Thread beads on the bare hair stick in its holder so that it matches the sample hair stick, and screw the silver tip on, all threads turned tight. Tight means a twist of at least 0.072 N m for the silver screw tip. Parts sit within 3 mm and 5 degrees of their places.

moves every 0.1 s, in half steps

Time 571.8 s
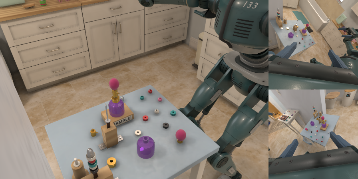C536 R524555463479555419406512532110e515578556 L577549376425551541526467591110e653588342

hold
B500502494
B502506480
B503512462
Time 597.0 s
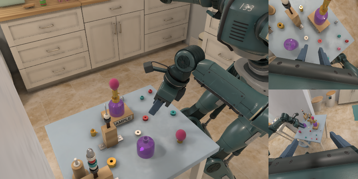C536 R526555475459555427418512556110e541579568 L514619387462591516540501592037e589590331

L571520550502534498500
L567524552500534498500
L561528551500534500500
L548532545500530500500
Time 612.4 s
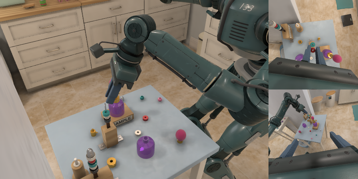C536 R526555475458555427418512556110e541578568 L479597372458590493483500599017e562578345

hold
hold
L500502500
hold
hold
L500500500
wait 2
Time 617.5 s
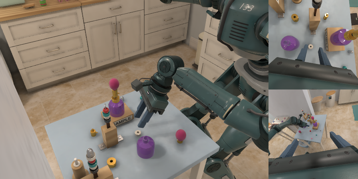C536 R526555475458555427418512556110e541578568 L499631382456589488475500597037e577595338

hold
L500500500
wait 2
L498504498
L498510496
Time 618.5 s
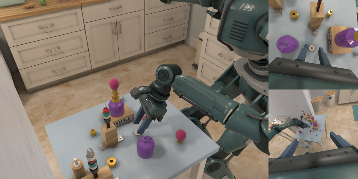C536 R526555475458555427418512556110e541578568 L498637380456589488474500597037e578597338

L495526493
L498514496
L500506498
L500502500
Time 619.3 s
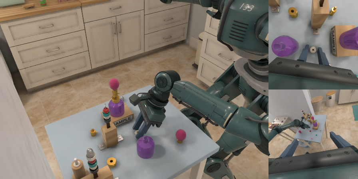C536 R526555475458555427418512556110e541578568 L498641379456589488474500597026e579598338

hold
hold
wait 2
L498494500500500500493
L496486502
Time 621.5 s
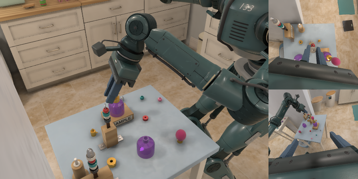C536 R526555475458555427418512556110e541578568 L479596372456589488474500597020e562578345

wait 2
L498502500
L494502499
L492502497
L490502497
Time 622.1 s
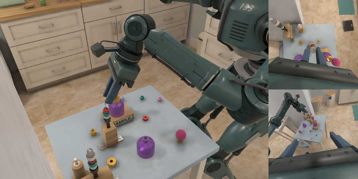C536 R526555475458555427418512556110e541578568 L478596371456589488474500597020e561578345

L490502497
L490502497
L492502497
L492502497
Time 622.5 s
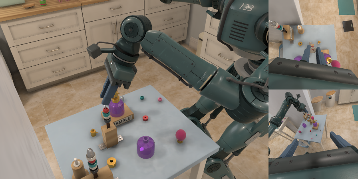C536 R526555475458555427418512556110e541578568 L475597371456589488474500597020e560578346

L492504499
L496506500
L500510500
L500512498
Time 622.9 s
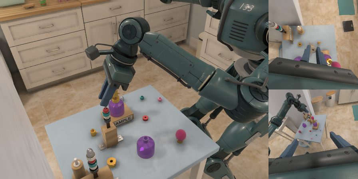C536 R526555475458555427418512556110e541578568 L475598371456589488474500597020e560578347

L500512500
L500510500
L500510500
L500510500
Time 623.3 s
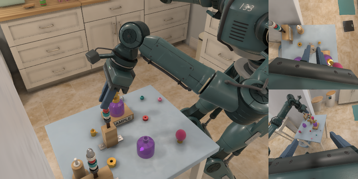C536 R526555475458555427418512556110e541578568 L474600370456589488474500597020e561580346

L500510502
L500510502
L500508500
hold
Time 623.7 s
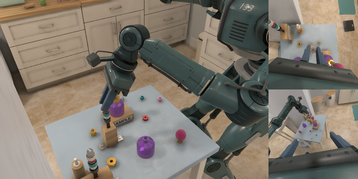C536 R526555475458555427418512556110e541578568 L474602371456589488474500597020e561581346

L500502500
hold
hold
L500500500500500500514
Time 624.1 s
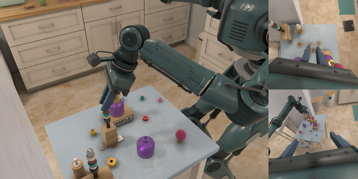C536 R526555475458555427418512556110e541578568 L475602371456589488474500597020e561581346

L500498500
L500494500
L502492500
L510496501
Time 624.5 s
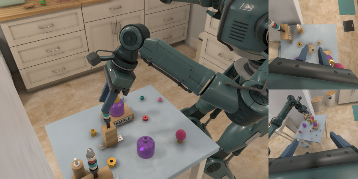C536 R526555475458555427418512556110e541578568 L475601371456589488474500597034e561580346

L521502506502500498500
L540510515501498496500
L556516531503494494500
L565522554505490489500
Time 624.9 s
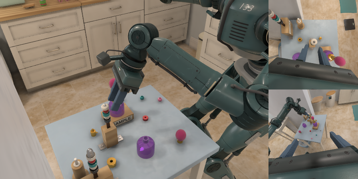C536 R526555475458555427418512556110e541578568 L483603374458590489472500596034e564582344

L567528572508488485500
L555530590510486481500e477504523
L540530598510484481500e463480531
L519528604510484481500e451472544
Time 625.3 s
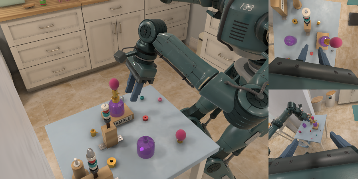C536 R526555475458555427418512556110e541578568 L494609392471595491463498593034e560582347

L501528605510486481500e443472559
L480530601509486479500e439484576
L463532595510484481500
L452542584510484481500
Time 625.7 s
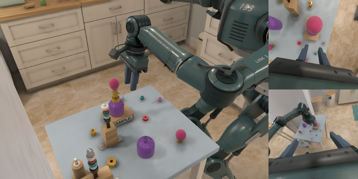C536 R526555475458555427418512556110e541578568 L491616413486599494452498588034e548579363

L450550571508486483500
L461558547508488485500
L477560527507492489500
L491550511503494494500
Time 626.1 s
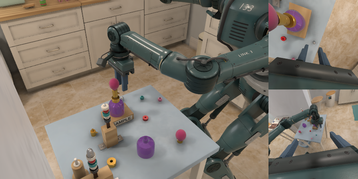C536 R526555475458555427418512556110e541578568 L483627424499600499444500583034e542582378

L500534502
L502516498502498500500
hold
hold
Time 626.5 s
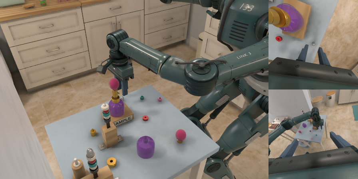C536 R526555475458555427418512556110e541578568 L484632425500600500442500582034e542584379

hold
hold
L500504500
L500512500
L498522500
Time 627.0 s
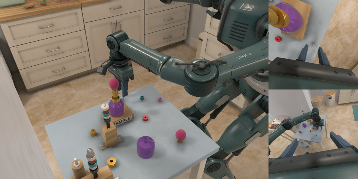C536 R526555475458555427418512556110e541578568 L484633425500600500442500582034e542585379

L498532500
L498536500
L500534500500502500500
L500526500
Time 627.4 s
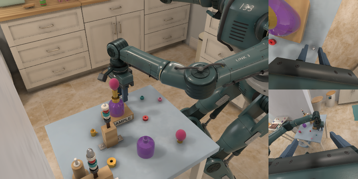C536 R526555475458555427418512556110e541578568 L483640425500600500443500582034e543588380

L500516500
L500508500
hold
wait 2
L500500500500500500475
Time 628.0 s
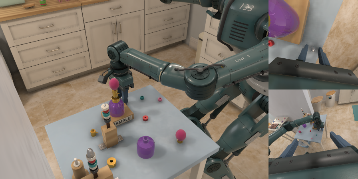C536 R526555475458555427418512556110e541578568 L483642425500600500443500582034e543589380

hold
hold
hold
hold
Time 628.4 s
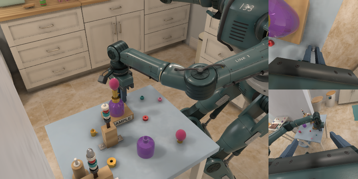C536 R526555475458555427418512556110e541578568 L483642425500600500443500582014e543589380

hold
L498494500500498500500
L494486501
L490472501500494500500
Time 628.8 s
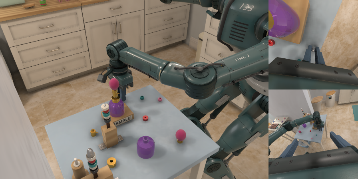C536 R526555475458555427418512556110e541578568 L482640425500600500442500582014e543588380

L484454502500488500500
L480434504498480500500
L476416505498474500500
L478406501500468500500
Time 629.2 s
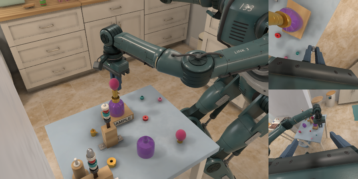C536 R526555475458555427418512556110e541578568 L478625425500600500430500571014e540581384

L481400496500466502500
L487398490500466502500
L491400479500464500500
L497408460500464500500
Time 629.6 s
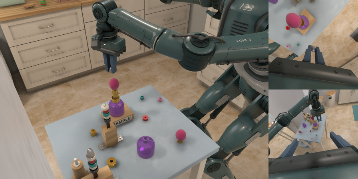C536 R526555475458555427418512556110e541578568 L475604422500600500414500551014e539569387

L503418441500464500500e507450473
L507434423500464500500e516448452
L507452410500464500500e521450443
L504472403500464500500e521466445
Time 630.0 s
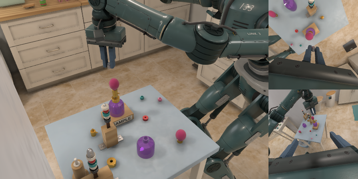C536 R526555475458555427418512556110e541578568 L477591405500600500404500526014e542559378

L502488397500466500500
L500502397500466500500
L500514401500466500500
L497522412498470498500
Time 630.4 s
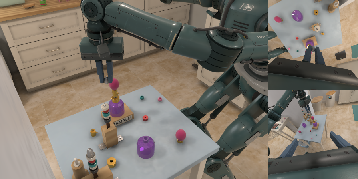C536 R526555475458555427418512556110e541578568 L476592384500600500400500501014e546557368

L495526426498478498500
L496524448500486500500
L498518466500492502500
L500510482
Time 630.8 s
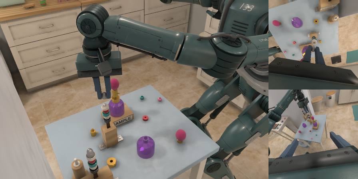C536 R526555475458555427418512556110e541578568 L475596374500600500400500492014e547559364

L499504494500498500500
hold
hold
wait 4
L500502498
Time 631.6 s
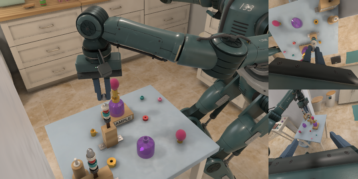C536 R526555475458555427418512556110e541578568 L475597374500600500400500491014e547560364

L500502496
L501504492
L501504492
L501504492
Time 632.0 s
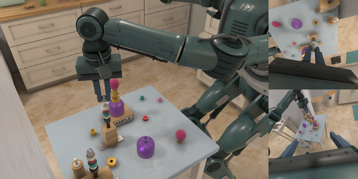C536 R526555475458555427418512556110e541578568 L475597372500600500400500491014e548560363

L501504492
L501506492
L500508496
L500510500
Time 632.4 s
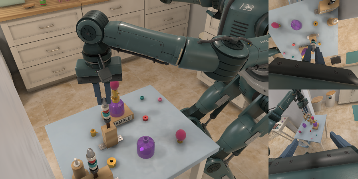C536 R526555475458555427418512556110e541578568 L476599371500600500400500491014e548561363

L500512502
L500512500
L500510500
L500500500
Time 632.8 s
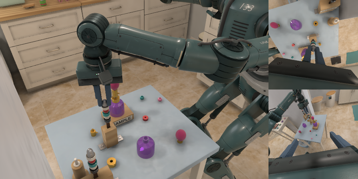C536 R526555475458555427418512556110e541578568 L476600371500600500400500491014e548562362

hold
hold
hold
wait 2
L500500500500544500500
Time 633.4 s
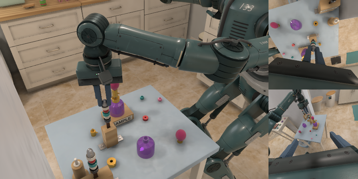C536 R526555475458555427418512556110e541578568 L476600371500600500400500494014e548561362

L500500500500588500500
L500500500500606498500
L500500500500608498500
L500500500500608498500
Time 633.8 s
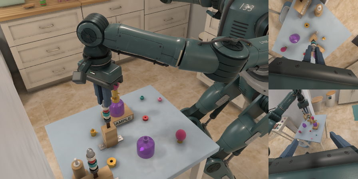C536 R526555475458555427418512556110e541578568 L476600371500600500424500565014e548561362

L500500500500608500500
L500500500500608500500
L500500500500610498500
L500500500500610498500
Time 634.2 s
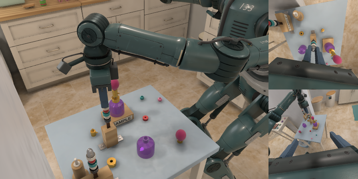C536 R526555475458555427418512556110e541578568 L476600371500600500493500600014e548561362

L500500500500608498500
L500500498502608498500
L500500500502608498500
L500500500500610500500
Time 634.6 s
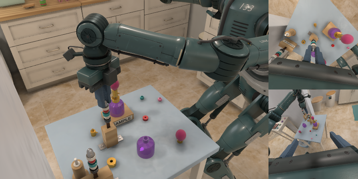C536 R526555475458555427418512556110e541578568 L476600371500600500566500575014e548561362

L500500500500610500500
L500500498502608498500
L500500500502608498500
L500500500500608498500
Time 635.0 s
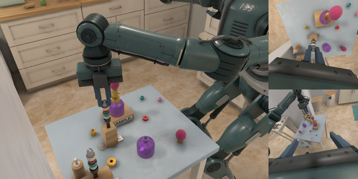C536 R526555475458555427418512556110e541578568 L476600371500600500600500506014e548560362

L500500500500608500500
L500500500500610498500
L500500500502610498500
L500500500502608498500
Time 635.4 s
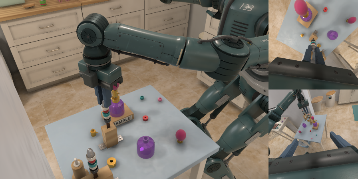C536 R526555475458555427418512556110e541578568 L476600371500600500574500433014e548560362

L500500500500608500500
L500500500500608500500
L500500498500602498500
L500500498500566498500
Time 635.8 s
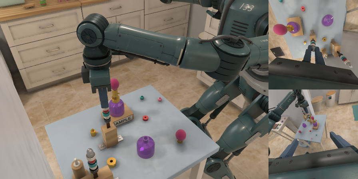C536 R526555475458555427418512556110e541578568 L476600371500600500509500400014e548560362

hold
hold
hold
L500500500498454502510
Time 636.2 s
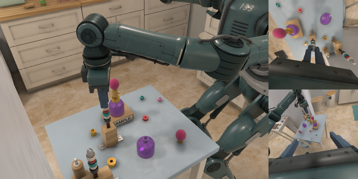C536 R526555475458555427418512556110e541578568 L476600371500600500508500400014e548560362

L500500500498408502508
L500500500500388502500
L500500500500388500500
L500500500500388500500
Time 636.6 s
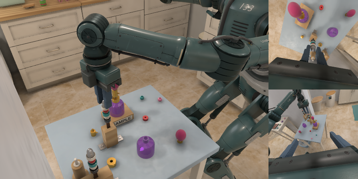C536 R526555475458555427418512556110e541578568 L476600371500600500577500436022e548560362

L500500500500386500500
L500500500498386502500
L500500500498386502500
L500500500500386502500
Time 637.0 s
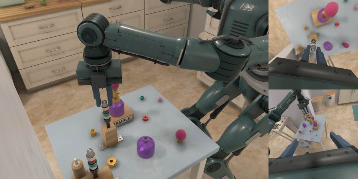C536 R526555475458555427418512556110e541578568 L476600371500600500599500514022e548560362

L500500500500386502500
L500500500500386500500
L500500500500386500500
L500500502500386502500
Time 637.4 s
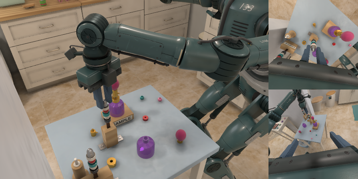C536 R526555475458555427418512556110e541578568 L476600371500600500556500583022e548560362

L500500502498388502500
L500500500498388500500
L500500500500386500500
L500500500500386502500
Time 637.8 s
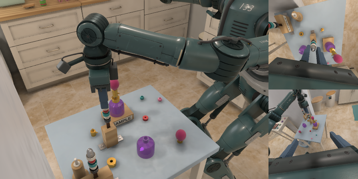C536 R526555475458555427418512556110e541578568 L476600371500600500477500597022e548561362

L500502498500386502500
L500502500500386500500
L500500500500386500500
L500500500498386500500
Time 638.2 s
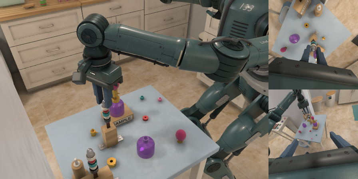C536 R526555475458555427418512556110e541578568 L476600371500600500413500549022e548561362

L500500500498386500500
L500500500500388500500
L500500500500388502500
L500500500500386502500
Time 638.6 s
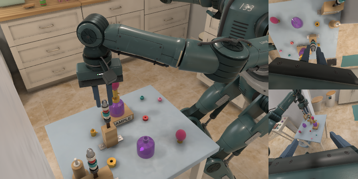C536 R526555475458555427418512556110e541578568 L476600371500600500405500469022e548561362

L500500500498386500500
L500500500498386500500
L500500502500394502500
L500500500500432502500
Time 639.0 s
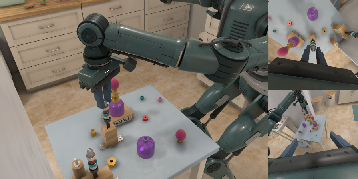C536 R526555475458555427418512556110e541578568 L476600371500600500454500411022e548562362

L500500498500474500500
L500500500
hold
L500500500500508500488
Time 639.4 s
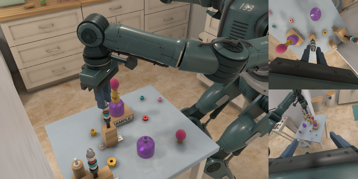C536 R526555475458555427418512556110e541578568 L476600371500600500457500409022e548562362

L500500500500546500500
L500500500500588500500
L500500500502610498500
L500500500500614498500
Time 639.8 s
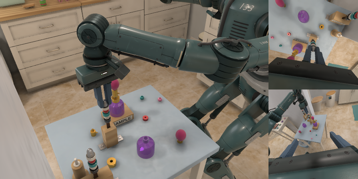C536 R526555475458555427418512556110e541578568 L476600371500600500412500452014e548562362

L500500500500614498500
L500500500500614500500
L500500500502614500500
L500500500502614498500
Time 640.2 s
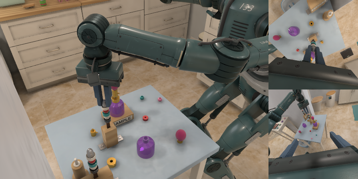C536 R526555475458555427418512556110e541578568 L476600371500600500405500532014e548561362

L500500500500612498500
L500500500500612500500
L500500500500614500500
L500500500500614498500
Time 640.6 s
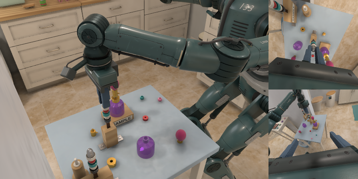C536 R526555475458555427418512556110e541578568 L476600371500600500459500591014e548561362

L500500500500614498500
L500500500500614498500
L500500500500614500500
L500500500502614500500
